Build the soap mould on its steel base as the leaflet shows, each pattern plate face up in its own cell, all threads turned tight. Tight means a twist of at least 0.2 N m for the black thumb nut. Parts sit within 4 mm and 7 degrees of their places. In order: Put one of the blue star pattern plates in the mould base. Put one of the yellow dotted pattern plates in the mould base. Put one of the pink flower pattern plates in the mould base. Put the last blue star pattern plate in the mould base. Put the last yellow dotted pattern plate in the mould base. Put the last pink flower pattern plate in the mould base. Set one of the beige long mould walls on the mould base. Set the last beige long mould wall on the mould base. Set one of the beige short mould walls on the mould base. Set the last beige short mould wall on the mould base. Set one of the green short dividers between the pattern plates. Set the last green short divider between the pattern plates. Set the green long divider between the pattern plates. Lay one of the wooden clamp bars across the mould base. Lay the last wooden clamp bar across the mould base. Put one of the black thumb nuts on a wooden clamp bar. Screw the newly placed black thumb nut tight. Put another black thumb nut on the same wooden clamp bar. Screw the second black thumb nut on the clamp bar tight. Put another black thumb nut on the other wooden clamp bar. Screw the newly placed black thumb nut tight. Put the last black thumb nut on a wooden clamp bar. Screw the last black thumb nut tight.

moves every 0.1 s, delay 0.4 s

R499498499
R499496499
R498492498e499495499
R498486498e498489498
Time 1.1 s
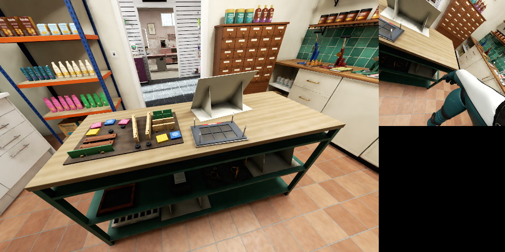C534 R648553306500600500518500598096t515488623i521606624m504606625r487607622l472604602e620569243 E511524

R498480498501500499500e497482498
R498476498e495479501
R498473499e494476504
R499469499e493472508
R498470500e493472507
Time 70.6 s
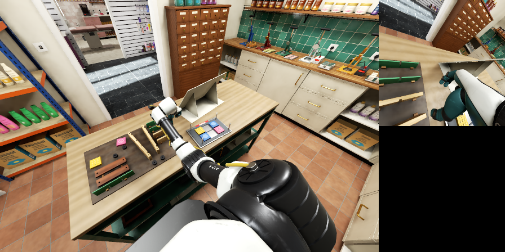C545 R472641405501600500505500600065t515506624i524586625m506587625r490540566l479539560e506614312 E460546

hold
hold
hold
B500504504
B501514515
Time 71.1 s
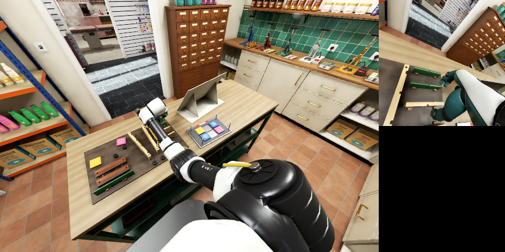C545 R454641402500600500482500598065t515506624i524586625m506587625r490540566l479539560e497610310 E460546

B502528531
B502543547
B501554559
B501561566
R501497498501500500500 B501563569
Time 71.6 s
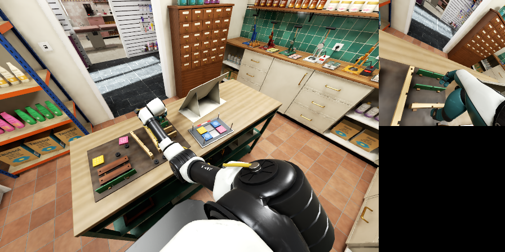C545 R452641401500600499482501598065t515506624i524586625m506587625r490540566l479539560e497610310 E460546

B501559565
B501552558
B501541545
B501527530
hold
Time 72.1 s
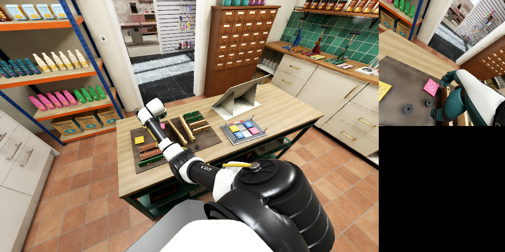C545 R454641401500600500482500598065t515506624i524586625m506587625r490540566l479539560e502610312 E460546

hold
hold
hold
hold
hold
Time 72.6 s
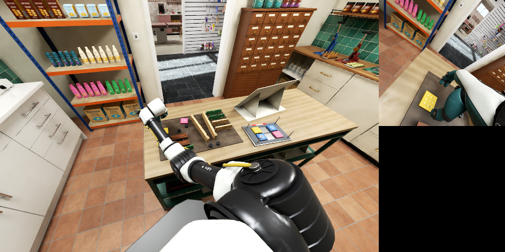C545 R455641403501600501482500598065t515506624i524586625m506587625r490540566l479539560e500610312 E460546

R499507497
R502519499
R504530500500501500500
R502531500
R501526499
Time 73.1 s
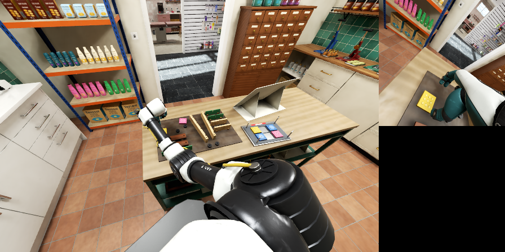C545 R453641402500600500482500598065t515506624i524586625m506587625r490540566l479539560e497610310 E460546

R499518498
R499509498
hold
hold
hold
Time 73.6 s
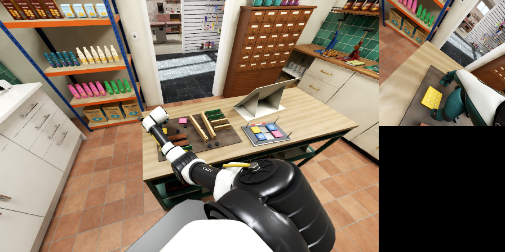C545 R454655402500600500482500598065t515506624i524586625m506587625r490540566l479539560e498612309 E460546

hold
R500498498
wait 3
R500506499
R500514499
R501518498
R500515498
R500508498
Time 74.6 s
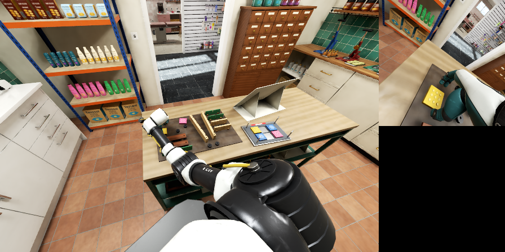C545 R454657402500600500482500598065t515506624i524586625m506587625r490540566l479539560e499612308 E460546

R500502498
R500498499
Rt500506500i500494500m500494500
Rt500512500i500489500m500488500
Rt500501500i500499500m500499500
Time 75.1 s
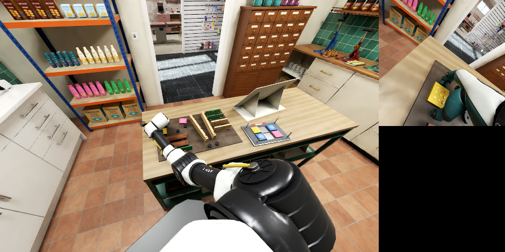C545 R454664402500600500482500598065t515506624i524586625m506587625r490540566l479539560e499613308 E460546

Rt500505500i500498500m500499500r500500499l500500499
Rt500511499i499496500m500497499r500500497l500500497
Rt501515498i499492499m500493498l501500497
Rr500500497
Rt501514498i499491499m500492499r500500497l501501497
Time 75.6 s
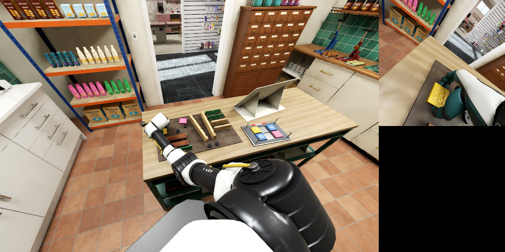C545 R454664402500600500482500598055t515511625i524581625m506582625r490540566l479539560e499613308 E460546

hold
Rr500500497l500500498
Rr500500497l500500498
hold
hold
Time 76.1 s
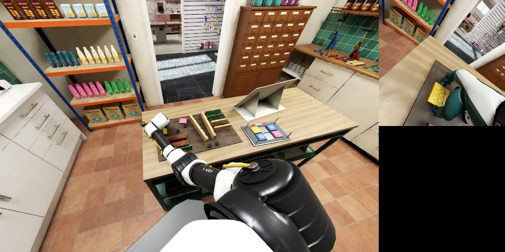C545 R454664402500600500482500598051t515514624i524580625m507580625r490540561l479539555e499613308 E460546

R500489499i500492499r500501498l500501498
R500478499
R500465499
R501457498r499501499l500501499
R506451500500499500500
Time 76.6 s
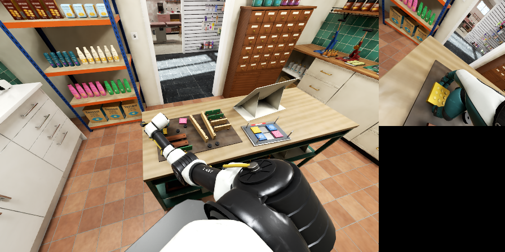C545 R454664402500600500482500598051t515514624i523580625m507580625r491540558l479540553e499613308 E460546

R514452503500497499500
R533467509499494499500r500502500
R550485513499491500500
R561496516500490500500
R562498516500489500500
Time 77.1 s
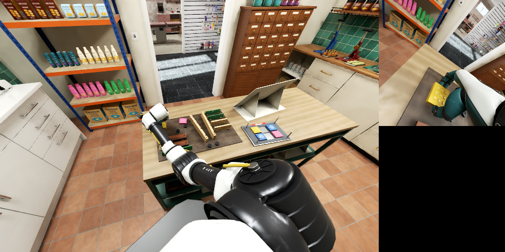C545 R456646402500600501482499598051t515514624i524579625m507580625r490541556l478541551e499612309 E460546

R561497516500489500500
R560497515500489500500
R560498515500490500500
R559498515500490500500
R554497514500491500500
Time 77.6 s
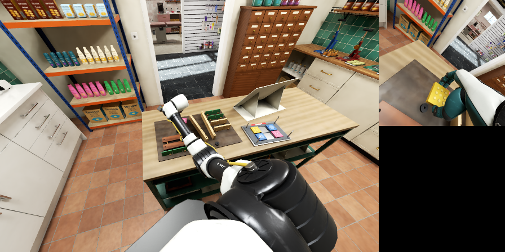C545 R484640410501600500464500593051t515514624i524579625m507580625r490543556l478541551e525614318 E460546

R546497512500492501500
R535497509500494501500
R524498505500496500500
R512498501
hold
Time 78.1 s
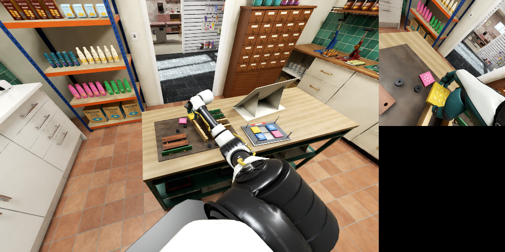C545 R509640417501600500451500587051t515514624i524579625m507580625r490543556l478541551e547608323 E460546

hold
R499498499
hold
B499498499
B496495495
B492490488
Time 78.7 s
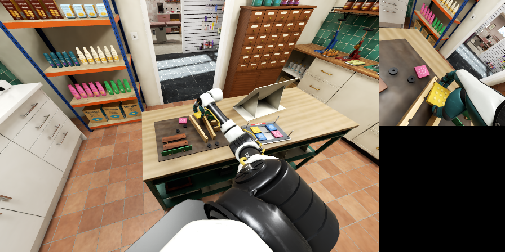C545 R518640420500600500446500584051t515514624i524579625m507580625r490543556l478541551e556603324 E460546

B488485481
B485479476
B481475470
B478472466
B475469462
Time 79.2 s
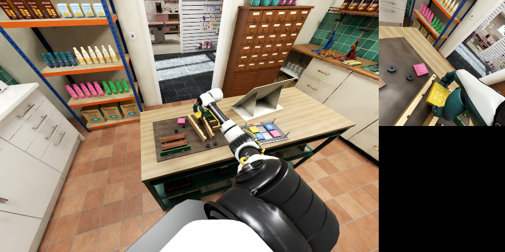C545 R518640420501600500447501584051t515514624i524579625m507580625r490543556l478541551e557603324 E460546

B473466460
B472465458
B473466458
B473467459
B474468461
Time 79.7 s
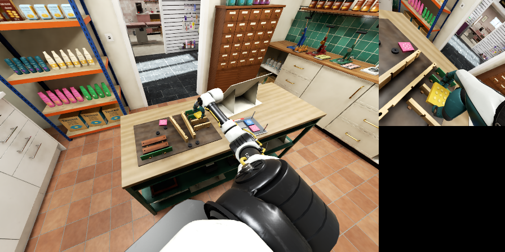C545 R518640420500600500447500585051t515514624i524579625m507580625r490543556l478541551e557603324 E460546

B477470465
B480474468
B483478473
B486482479
B490487485
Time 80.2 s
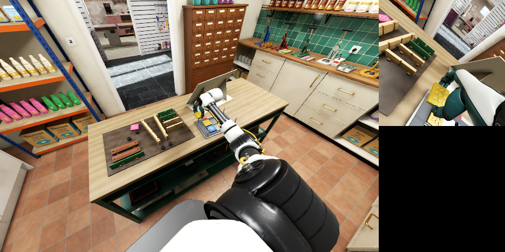C545 R517640420500600500447500584051t515514624i524579625m507580625r490543556l478541551e555603324 E460546

B494493491
hold
hold
hold
hold
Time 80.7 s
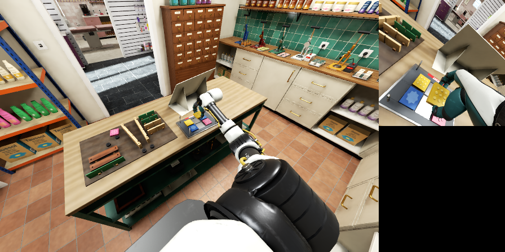C545 R517640420500600500447500584051t515514624i524579625m507580625r490543556l478541551e555603324 E460546

hold
hold
hold
hold
R502509496500501500500
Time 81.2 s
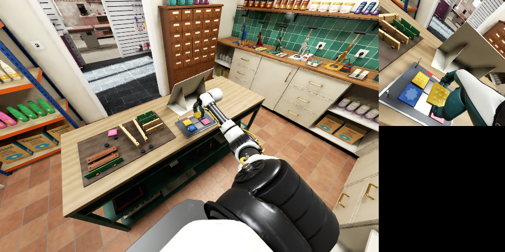C545 R518640420501600500446500584051t515514624i524579625m507580625r490543556l478541551e556603324 E460546

R504522493
R504534493500501500500
R501536497
R500532499
R499522499t502515498r500500499
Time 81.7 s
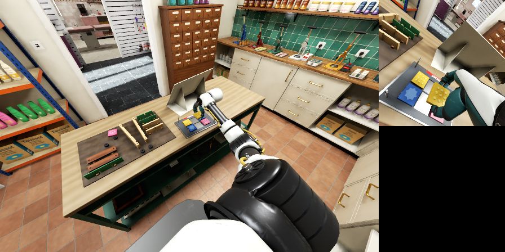C545 R518641420500600500447500585051t515514624i524579625m507580625r490543556l478541551e556603324 E460546

R499510498
hold
R500498498
hold
hold
